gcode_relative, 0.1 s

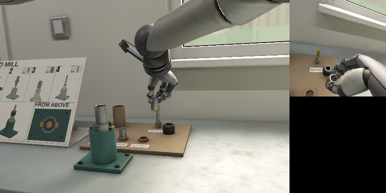R 529 -237 935, 32 38 -86, 76 -65 0, 14, tips 13 26 104, 20 52 105, 6 54 105, -8 36 48. Base. Camera -113 -314 1051, 97 16 -17, 16 -99 -4

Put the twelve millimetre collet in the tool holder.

G91 G1 X-7.4 Y8.3 Z5.5 A-0.1 B0.1 C4.1 S0.1
